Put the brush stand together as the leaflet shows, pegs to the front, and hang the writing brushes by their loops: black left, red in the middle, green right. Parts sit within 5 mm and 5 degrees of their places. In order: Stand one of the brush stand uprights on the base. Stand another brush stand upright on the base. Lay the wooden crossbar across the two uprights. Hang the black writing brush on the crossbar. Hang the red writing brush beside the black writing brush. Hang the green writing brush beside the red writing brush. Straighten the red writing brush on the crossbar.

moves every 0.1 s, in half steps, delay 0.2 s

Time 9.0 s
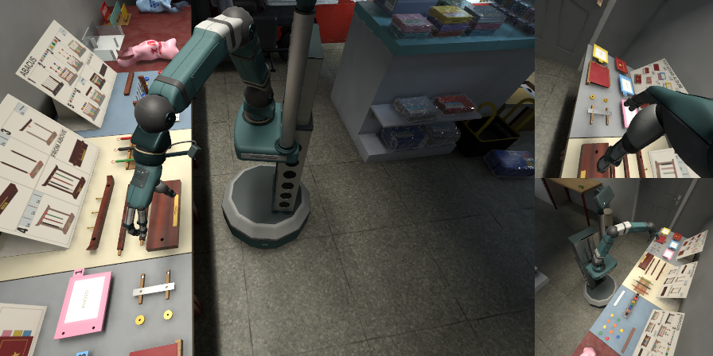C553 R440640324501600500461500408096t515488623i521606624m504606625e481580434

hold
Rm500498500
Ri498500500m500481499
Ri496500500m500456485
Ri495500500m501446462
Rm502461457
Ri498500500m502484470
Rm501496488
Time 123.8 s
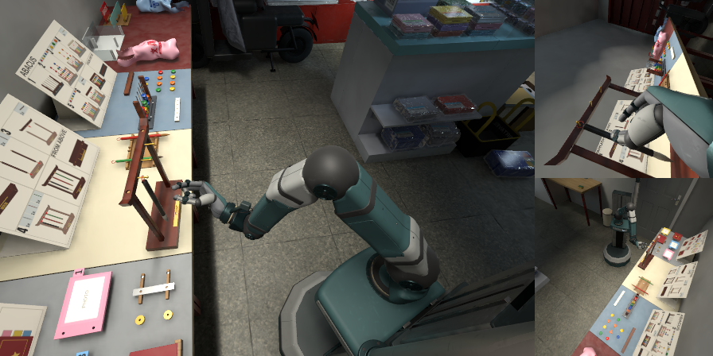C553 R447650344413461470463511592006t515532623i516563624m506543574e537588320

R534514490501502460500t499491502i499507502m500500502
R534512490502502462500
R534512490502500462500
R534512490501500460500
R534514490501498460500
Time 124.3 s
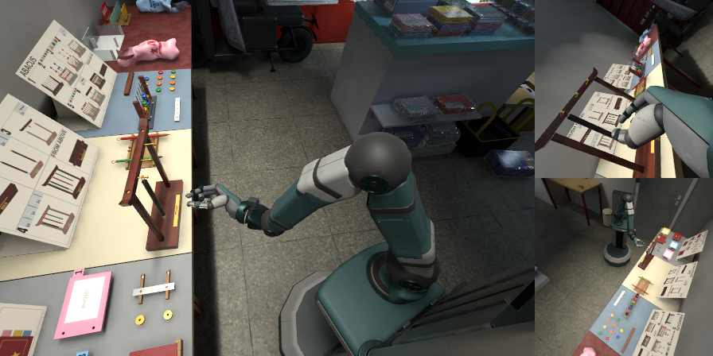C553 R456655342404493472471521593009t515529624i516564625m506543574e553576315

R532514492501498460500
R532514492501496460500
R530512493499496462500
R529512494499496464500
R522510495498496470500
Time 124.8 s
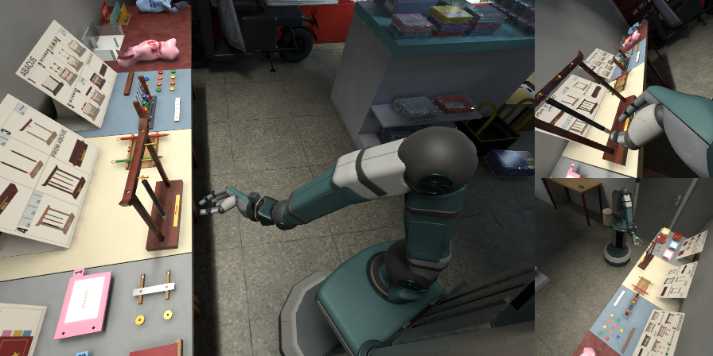C553 R464660340408525470478530593011t515528624i516565625m506544574e569569310

R517506496499496477500
R509504498
hold
hold
hold
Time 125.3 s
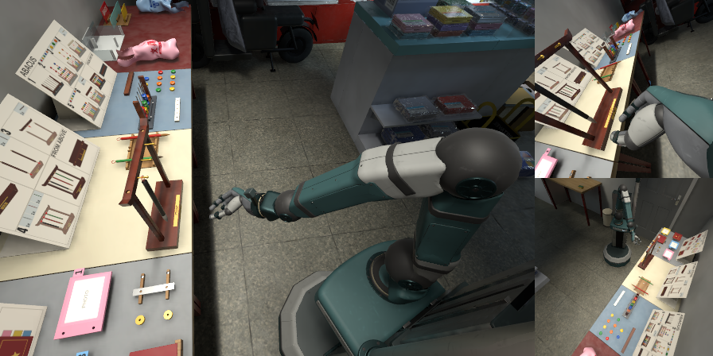C553 R469662338415542468482534592011t515528624i516565625m506544574e575567308

hold
B505500500
B514500500
B525500500
B535500500
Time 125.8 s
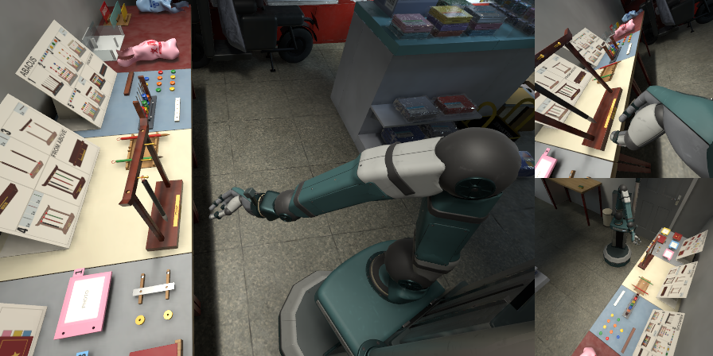C553 R468662340415542468482534592011t515528624i516565625m506544574e574567309

R500500500 B545500500
B553500500
B560500500
B565500500
B569500500
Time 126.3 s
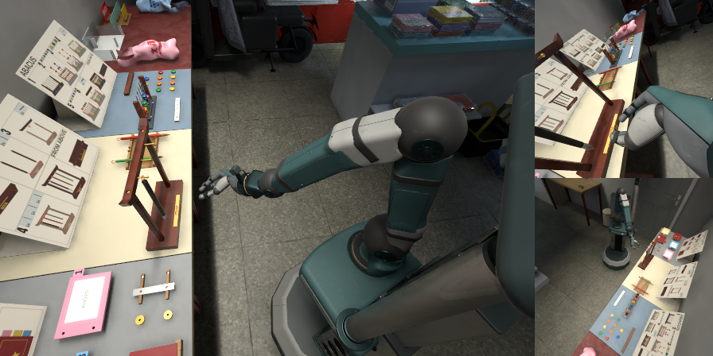C553 R456662360415542467482534592011t515528624i516565625m506544574e562567330

B572500501
B572500501
B572500501
B569500501
B565500501
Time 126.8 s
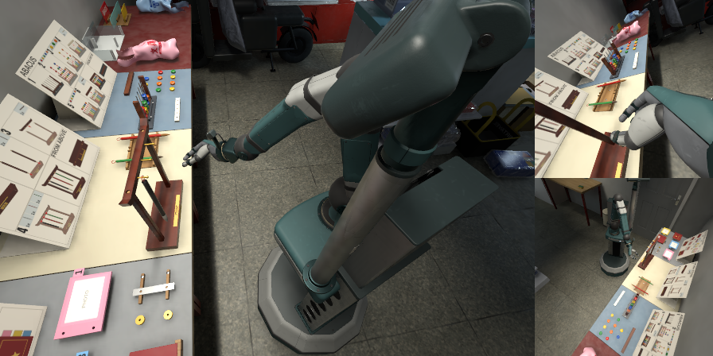C553 R437662391415542467481534592011t515528624i516565625m506544574e543567360

B559500501
B552500501
B544500501
B535500500
B525500500
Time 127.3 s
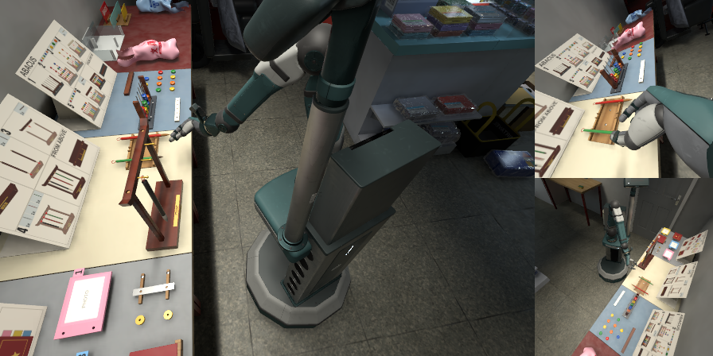C553 R421663415416542467481534592011t515528624i516565625m506544574e528567385

B514500500
hold
hold
hold
hold
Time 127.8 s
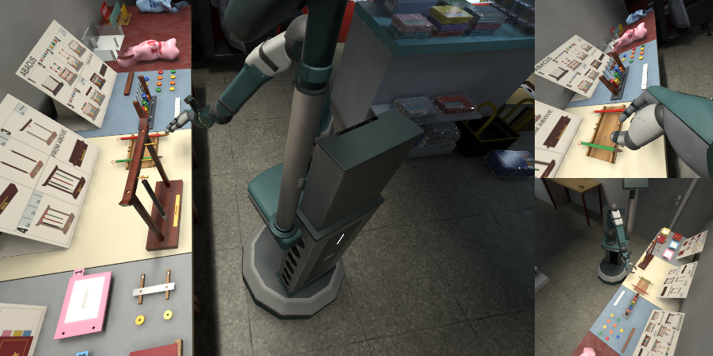C553 R418662421416542467481534592011t515528624i516565625m506544574e524567391

R482502507499498493500
R463504512500498487500
R440508521499496477500
R428512529498494473500
R419512534498492470500
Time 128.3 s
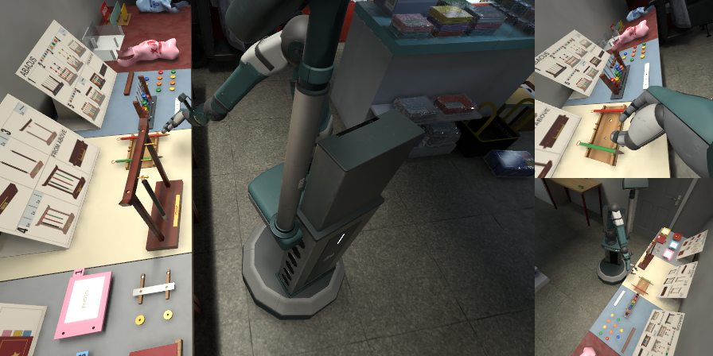C553 R411664423420549465482536591011t515528624i516565625m506544574e519568393

R414512535499492467500
R413512536497492469500
R416512536497492469500
R419512537496490470500
R424510534497492471500
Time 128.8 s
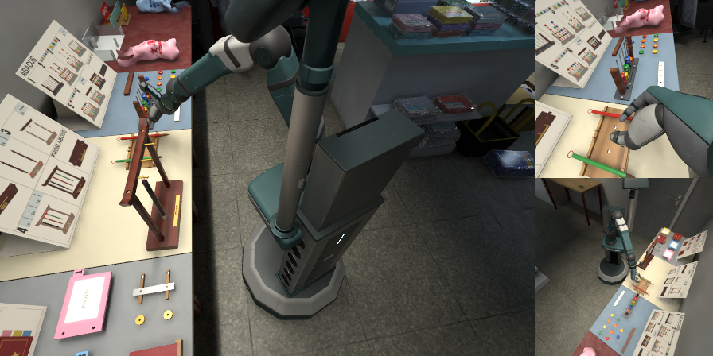C553 R390668432440568459487543589011t515528624i516565625m506544574e500577400

R439510527496494480500
R459506519498496486500
R479502509
R493500504
hold
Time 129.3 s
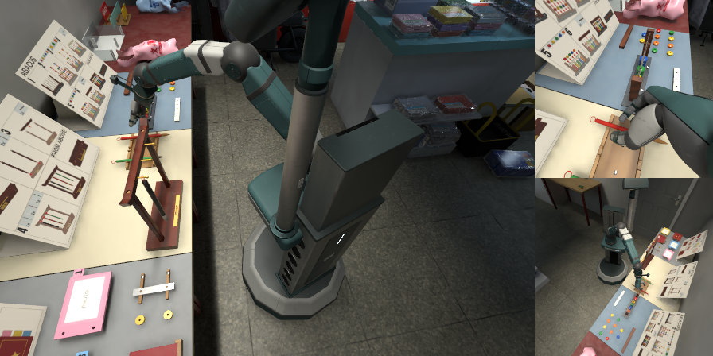C553 R377670437455576454490547588011t515528624i516565625m506544574e486590406

R500498500500500500500
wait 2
R500500500
hold
R500510500
R500528500
R500544500501500502500
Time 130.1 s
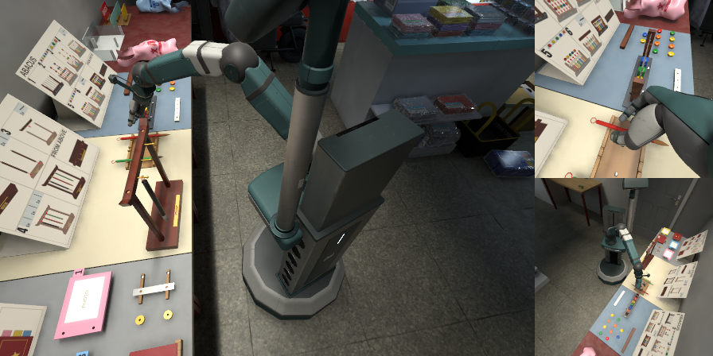C553 R377670437455576454490547588011t515528624i516565625m506544574e485590406

R500554500
R502554499
R501550502
R501544502
R501536502
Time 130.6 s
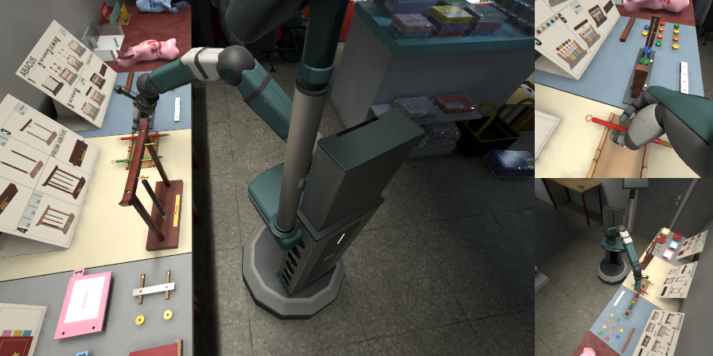C553 R377682437454576454490547588011t515528624i516565625m506544574e482594407

R500526500
R500512500
hold
hold
hold
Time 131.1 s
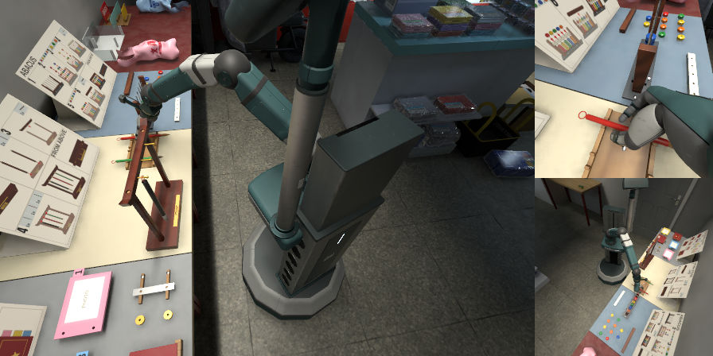C553 R377689437454576454490547588011t515528624i516564625m506544574e480596408

Rt500505500i499498500
hold
Rt500505500i500497500
Rt500504500i500497501
Rt500504500
Rt500499500i500496500
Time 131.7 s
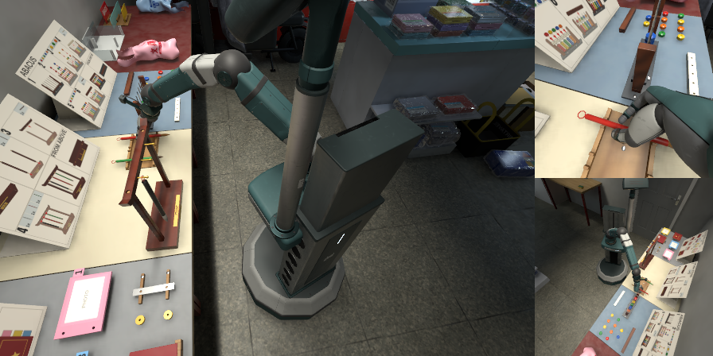C553 R377689437454576454490547588004t515533624i516561625m506543574e480596408

Ri501494500
Ri501494500
Ri501494500
Rt501506499i501495498
Rt501514496i502489495m500500497
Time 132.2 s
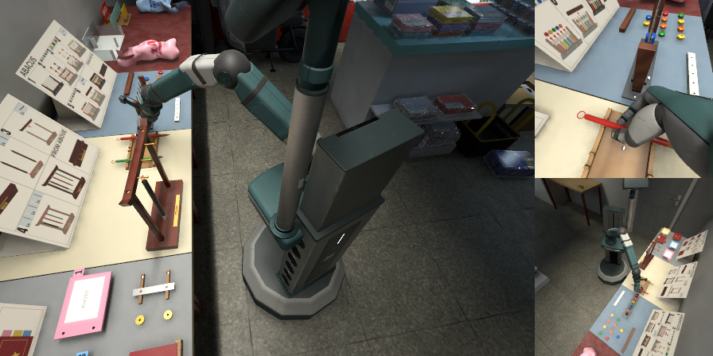C553 R377689437454576454490547588003t515532625i516555626m506543574e480596408

Rt502520493i503483492
Rt502520493i503482492m500500497
Ri503481492m500500497
Rm500500497
Rt501513496i501487495m500500497
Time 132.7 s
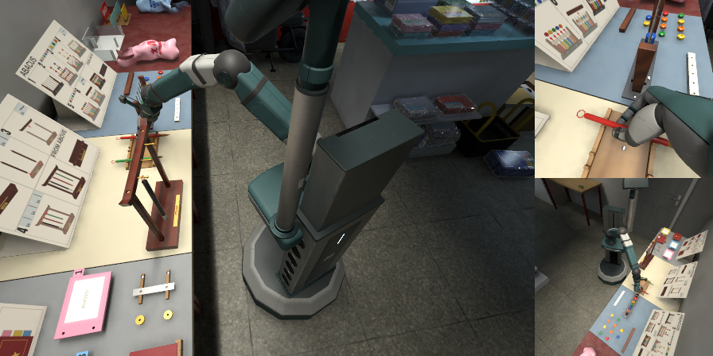C553 R377689437454576454490547588000t515534624i517554625m506544570e480596408

Rt501508498i501492497m500500497
hold
Rt502509498
hold
Ri501492497
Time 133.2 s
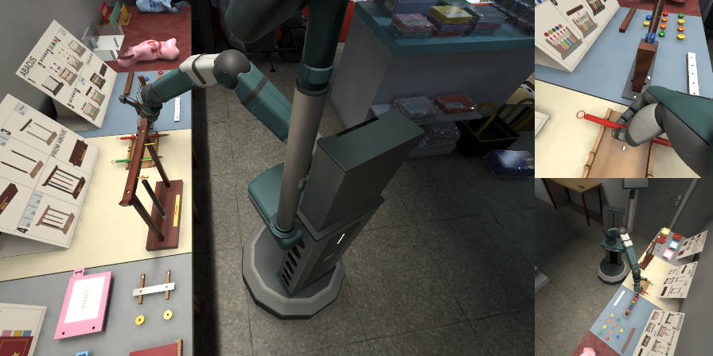C553 R377689437454576454490547588000t515533624i516554625m506544566e480596408

hold
hold
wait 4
R500476500501500502500
R502450499501500504500
R505430491503504513500
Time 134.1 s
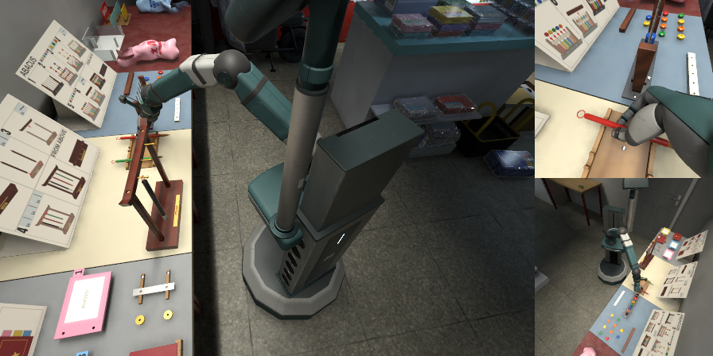C553 R377689437454576454490547588000t515534625i516554625m506544566e481595408

R507426484504506523500
R509428480504508533500
R511434478504508536500
R509438477504508539500
R509440477502508540500
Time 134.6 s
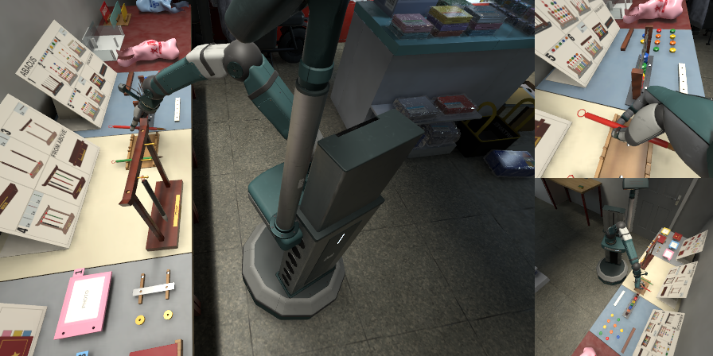C553 R378671434439567459485542590000t515534625i516554625m506544566e492583403

R509440477499508540500
R509440477499506540500
R508440478499504540500
R508442478499504540500
R506442476498504541500
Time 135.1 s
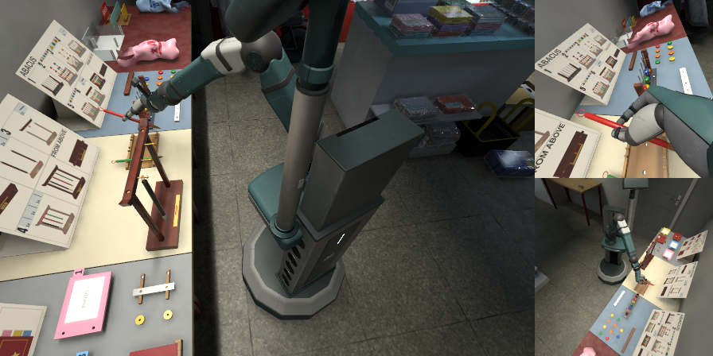C553 R380655429417542464478534591000t515534625i516554625m506544566e502576398

R506444476496502539500
R506442476496502539500
R506442479495500541500
R506442479495500541500
R506444479495498541500
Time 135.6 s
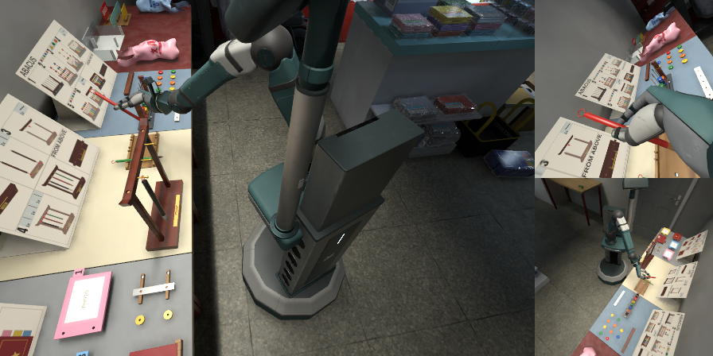C553 R381639424407510465469527591000t515534625i516554625m506544566e506574395

R505444478495496541500
R503444479495496541500
R505444481495496541500
R505444481495494541500
R505446481494494539500
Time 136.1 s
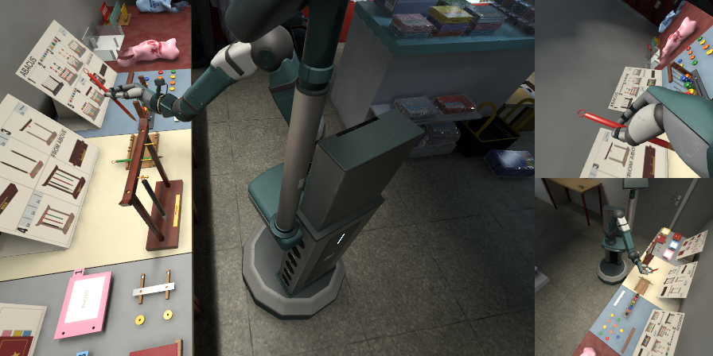C553 R383622418410476464459518589000t515534625i516554625m506544566e504574394

R503448482494492536500
R501456486494494531500
R502468490498494523500
R501484494497498513500
hold
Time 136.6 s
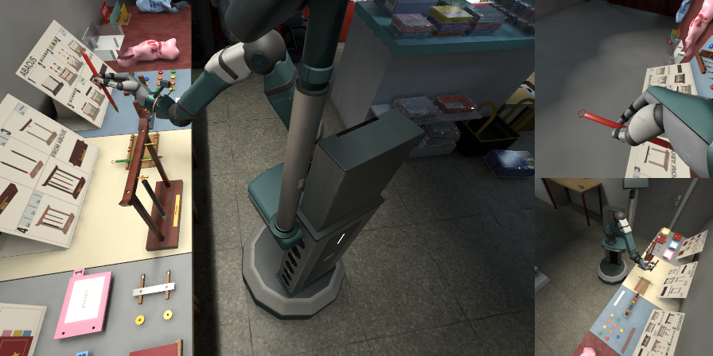C553 R384609414424448461450508586000t515534625i516554625m506544566e500576394

hold
R500500500501500502500
hold
R500500500500500500500
R503500500
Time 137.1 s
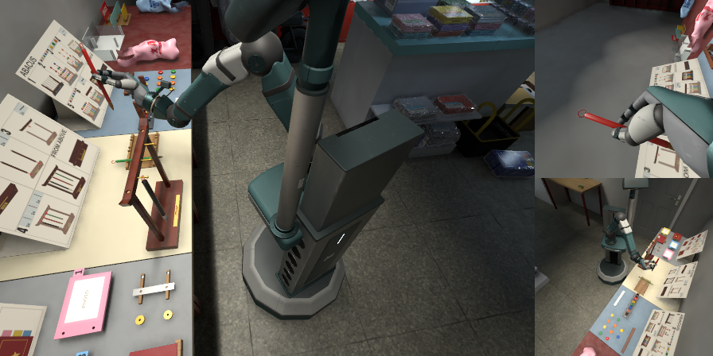C553 R384607414426445460449506586000t515534625i516554625m506544566e499577394

R513488494
R525474487
R540458477503498500500
R551450471
R556442467502496499500
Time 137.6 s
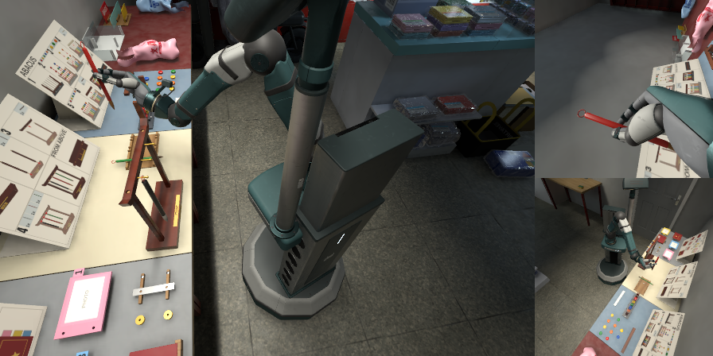C553 R388604412426445460449506586000t515534625i516554625m506544566e505573392

R560438466502496499500
R558440467503496500500
R554446471
R542458478
R530470483
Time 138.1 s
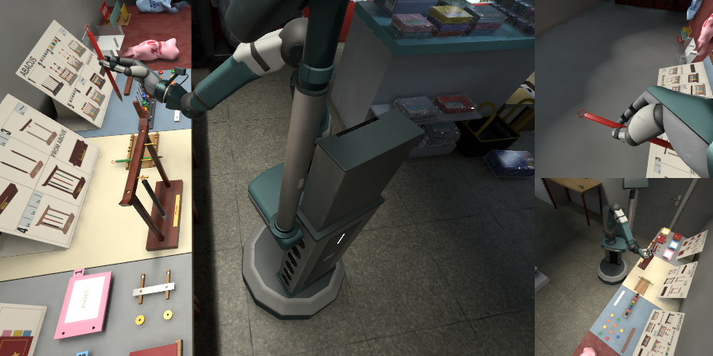C553 R402589404427446457447505584000t515534625i516554625m506544566e527566387

R515484490
R505494496500500500500
hold
hold
hold
